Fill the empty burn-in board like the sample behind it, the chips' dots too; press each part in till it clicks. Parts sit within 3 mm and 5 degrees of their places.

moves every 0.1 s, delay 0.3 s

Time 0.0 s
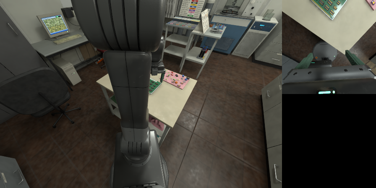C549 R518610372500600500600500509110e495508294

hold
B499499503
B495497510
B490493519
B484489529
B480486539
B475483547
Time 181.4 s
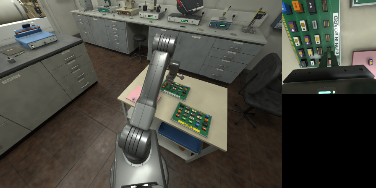C549 R567672424500600500446500416011e527552368

R499505499
R499511500
R499511500
R499507499
R499506499
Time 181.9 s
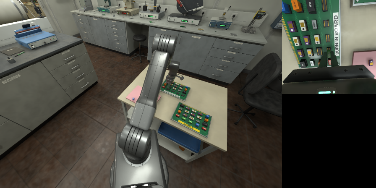C549 R567674424500600500446500416011e527552368

R500506499
R500508499
R499510499
R499514499
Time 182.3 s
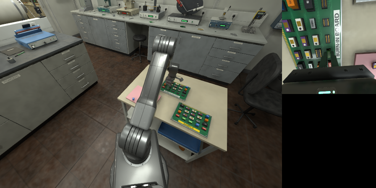C549 R567678424500600500446500416011e527555370

R499517499
R499518499
hold
hold
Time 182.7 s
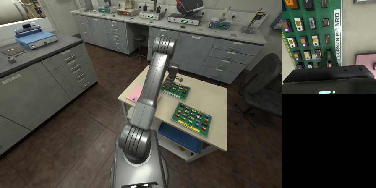C548 R567679425500600500446500416011e528556372

R500509499
R500501499499500500510
R499499499500500500507
hold
hold
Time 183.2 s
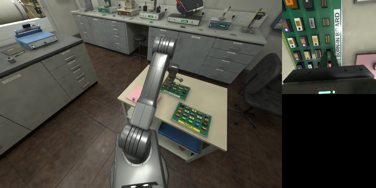C549 R567679425500600500446500416011e528556371

hold
R500498499
hold
hold
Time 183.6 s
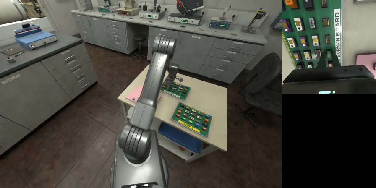C549 R567679424500600500446500416018e527555370

R499499499
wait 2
R499495499
R499490499
R497486498
R494486495500499500507
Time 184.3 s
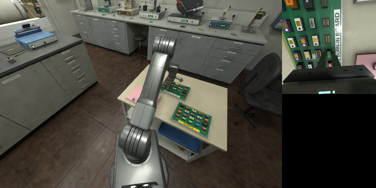C549 R567678424500600500446500416018e528555370

R485487489500498500500
R475490483500496500500
R464493475500495500500
R455496468500494500500
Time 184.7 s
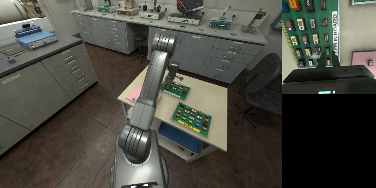C549 R565673423500600500447500415018e526551368

R451498465500493500500
R451499465500492500500
R456501469499493500500
R462503473499494500500
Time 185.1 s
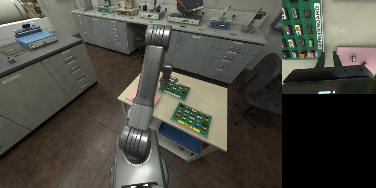C549 R548671412500600501454501411025e518542363

R472505480500496501500
R481506486500497501500
R489507492
R494506495
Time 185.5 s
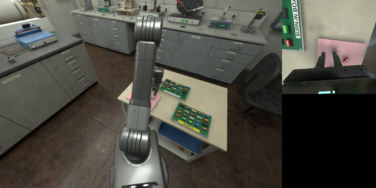C549 R531672399501600500463500407025e508534358

R498503497
R499501499
hold
hold
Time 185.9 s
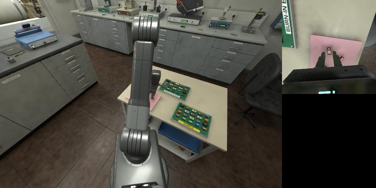C549 R527675396500600500465500406025e505534358

R500506499
R500513499
R500513499
R499510499
R499505499
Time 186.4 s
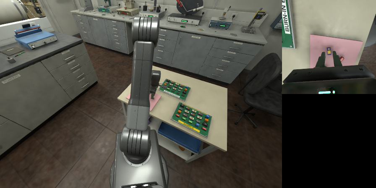C549 R526676396500600500465500406025e505535359

hold
hold
R500499499500500500475
hold
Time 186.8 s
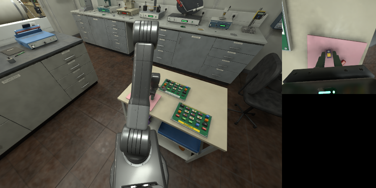C549 R526681396500600500465500406025e505538362

hold
hold
hold
hold
hold
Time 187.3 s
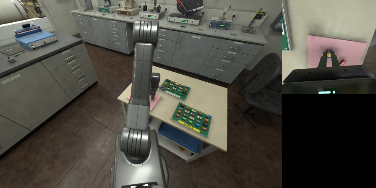C549 R526681396500600500465500406014e505538362

hold
R500494500
R500487500
R501482500501498500500
R502481501501495500500
R506484504500487500500
R511488509499478499500
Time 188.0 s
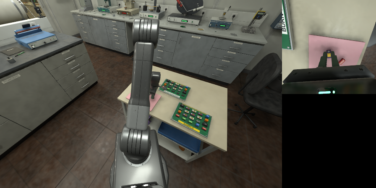C549 R527677396500600500465500406014e505537360

R518492513500468499500
R522495516500460500500
R524497518500457500500
R523499518500456500500
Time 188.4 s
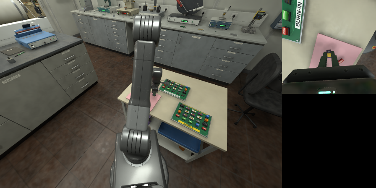C549 R530671400500600500490500401014e506534357

R523499518500456500500
R523499518500455499500
R524499518501455499500
R523499518500456500500
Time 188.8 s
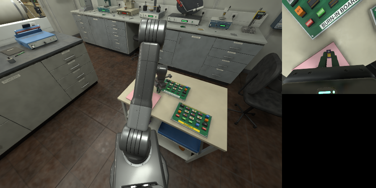C549 R540670407500600500552500414014e511537359

R523499518500456500500
R523500518500456499500
R524499518501456499500
R523499518500455500500
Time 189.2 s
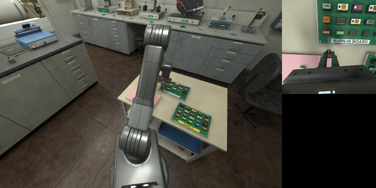C549 R551670416500600500593500465014e517542363

R523499518500455500500
R523499518500456500500
R520500516500460499500
R517501513501466499500
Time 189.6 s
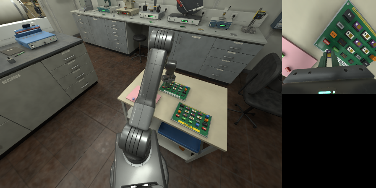C549 R561670424500600500595500530014e523548366

R513502510501475500500
R509503506500483500500
R504504503500489500500
R502503502
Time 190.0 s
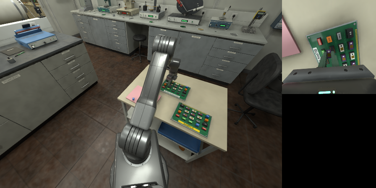C549 R570671430500600500565500576014e527554370

R501501500500498500500
hold
R499499499
hold
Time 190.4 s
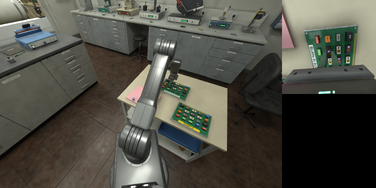C549 R572673432500600500554500584014e529558371

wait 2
R499505499
R499510499
R499511499
R500508499
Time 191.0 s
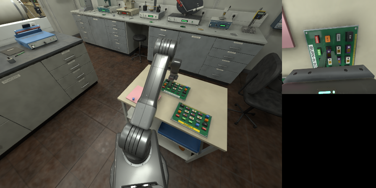C549 R572673432500600500554500584014e529558372

R500506499
R499505499
R499507500
R499509500
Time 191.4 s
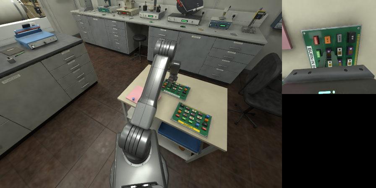C549 R572677432500600500554500584014e530560373

R499513499
R499517499
R499518499500500500500
hold
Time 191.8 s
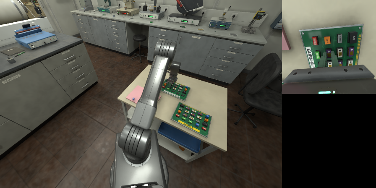C549 R572679433500600500554500584014e530562374

hold
R499508499
R499501499499500500510
R499499499500500500507
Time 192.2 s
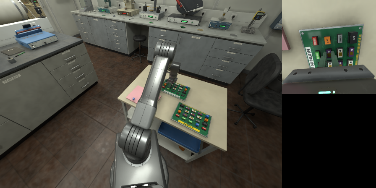C548 R573679433501600501554499584014e531562375

hold
hold
R499498499
hold
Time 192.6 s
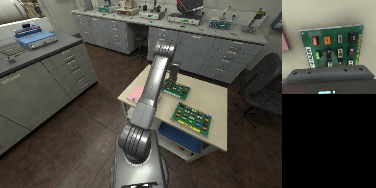C549 R572679432500600500554500584014e530561374

hold
hold
hold
hold
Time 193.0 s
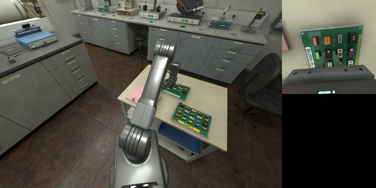C549 R572679432500600500554499584021e530561373

R500494499
R499489499
R497486498
R492486497500501500500
R482487493500503500500
R470489489500505500500
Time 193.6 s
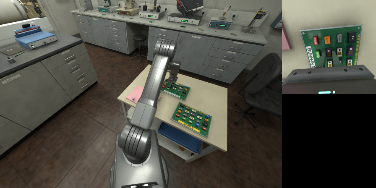C549 R572677432500600501554499584021e530560373

R455493483500507500500
R444496480500508500500
R439497478500509500500
R439499477500509500500
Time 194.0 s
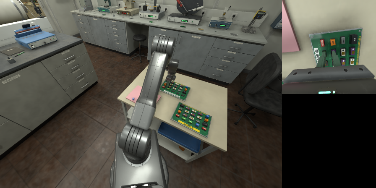C549 R564672429500600500557499582021e525553370

R439500477500509501500
R440500478499509501500
R446500480499508500500
R454502483500507500500
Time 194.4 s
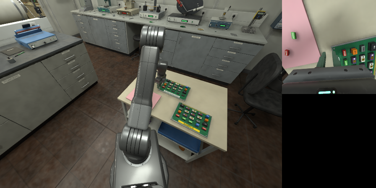C549 R540671421501600501567499574021e511543365

R466505487500505501500
R476507491500503501500
R486507494500502500500
R493506497
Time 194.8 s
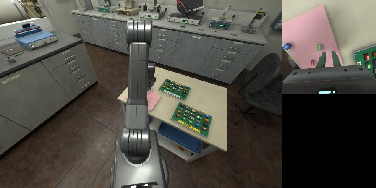C549 R516671412501600500576499565021e498537362

R498503498
hold
hold
R500506500
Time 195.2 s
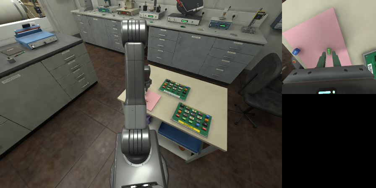C549 R509674410501600500578499562021e493538362

R500512500
R500513499
R500509499
R500505499
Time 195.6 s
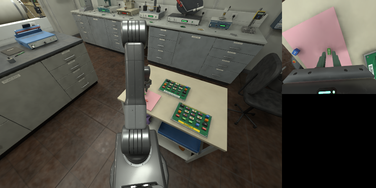C549 R509676410501600500578499563021e493539363

hold
hold
R500499499500500501479
hold
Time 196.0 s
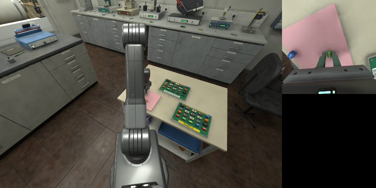C549 R509680410501600500578499563021e493541366

hold
hold
hold
hold
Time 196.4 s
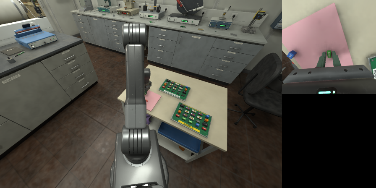C549 R509680410500600500578500563021e494541366

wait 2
R500494499
R500487499
R503482500
R507482500
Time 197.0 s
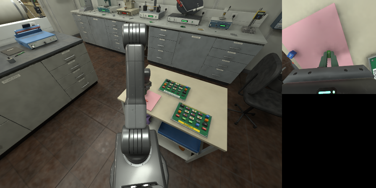C549 R509680410500600500578500563011e494541366

R519484501500498500500
R532487503500495499500
R548491506500493500500
R559495506500492500500
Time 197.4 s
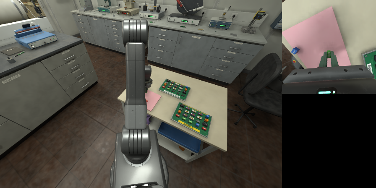C549 R512673410500600500578500563011e495538362

R565498506500491500500
R566499507500491499500
R565499507500491499500
R564499507501491499500
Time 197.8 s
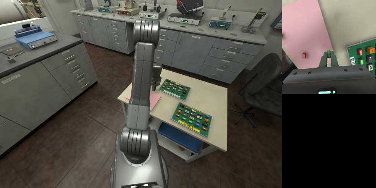C549 R533670413499600500571500571011e506538361

R558500506501492499500
R550501505500493499500
R536503503500494499500
R524504502500496500500
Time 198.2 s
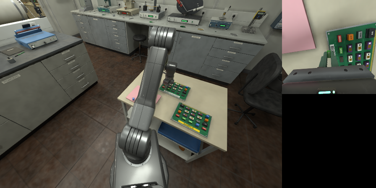C549 R562670416500600500560500580011e522544363

R514503501
R507503500
hold
hold
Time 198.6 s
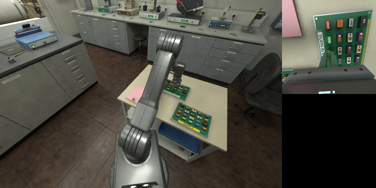C549 R576672417500600500554500584011e532550364

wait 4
R498499500
hold
R499499499
hold
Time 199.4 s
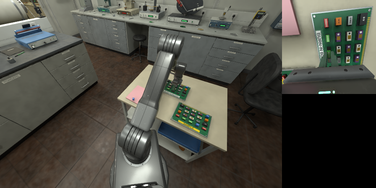C549 R577672417500600500554500584011e533551365

R500500499
R499505499
R499510499
R499511499
R500508500
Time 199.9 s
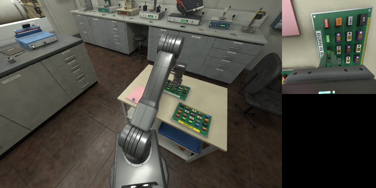C549 R577672418500600500554500584011e533551365

R500505499
R499505499
R499507499
R499510499
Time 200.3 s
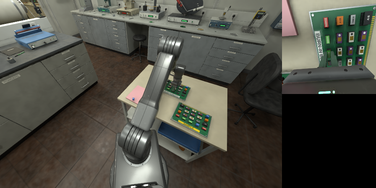C549 R577677418500600500554500584011e534554367

R499514499
R499517499
R499517499500500500500
hold
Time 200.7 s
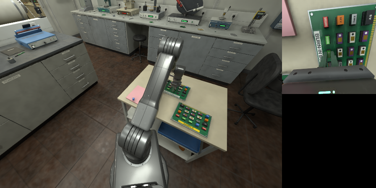C549 R577679418500600500554500584011e534555368

hold
R499508499
R499501499499500500510
R499499499499500500507
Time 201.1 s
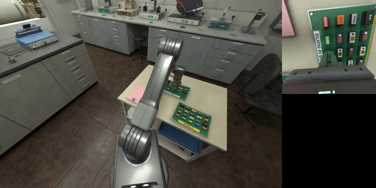C548 R578679419501600501554499584011e535555369

hold
hold
R499498499
hold
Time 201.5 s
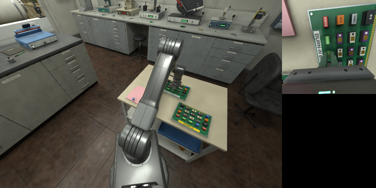C549 R577678418500600500554500584011e534555367

hold
hold
hold
hold
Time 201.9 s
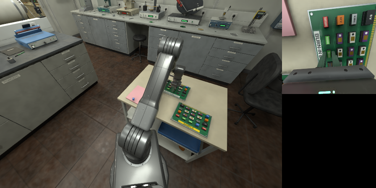C549 R577679418500600500554500584018e534555367

R499495499
R499490499
R497486499501501500500
R492486497501502500508
R481487494500506500500
R468490491500511500500
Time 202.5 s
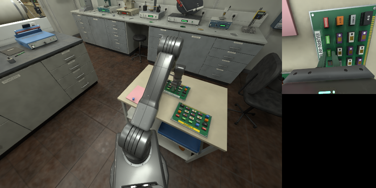C549 R577676417500600500554500584018e533554367

R453493488500516500500
R441496484500519500500
R436498482500521500500
R436499482500522500500
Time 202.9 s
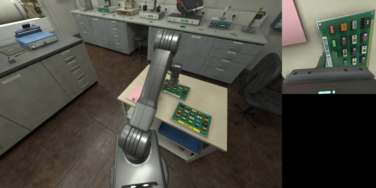C549 R567671415500600500564499577026e528547364

R436499482500522501500
R436499482500522501500
R436499482500522501500
R436500483500522501500
